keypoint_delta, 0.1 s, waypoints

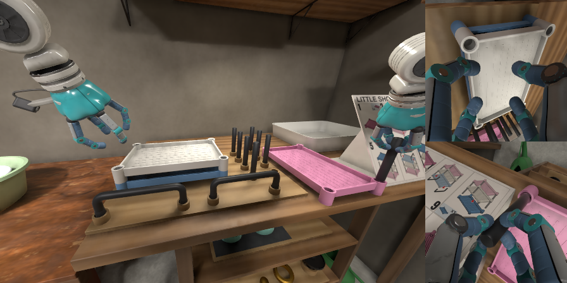R 469 129 339, 44 86 24, -88 36 32, 14, tips 0 -13 122, 15 0 123, 0 15 123, -13 0 122. L -237 99 325, 9 87 49, -85 -18 49, 50, tips 0 32 123, 32 0 123, 0 -32 123, -32 0 123. Base. Head -21 20. Camera 279, 0 34 94, 100 0 0

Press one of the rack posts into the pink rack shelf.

R500510500486505504511495495t500513493i478501487m502479487r517501490 L500500501497499501504501496t500501500i501500500m500499500r499500500 B500500499 E500500
